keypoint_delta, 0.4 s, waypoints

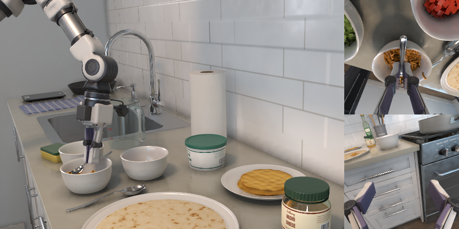R -359 390 260, 98 9 20, 18 16 -97, 96. L -215 323 936, -16 97 -20, 77 0 -64, 5. Camera 1313, -1 23 97, 100 5 0

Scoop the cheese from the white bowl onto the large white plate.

R500500500 L524502528467484470474483464
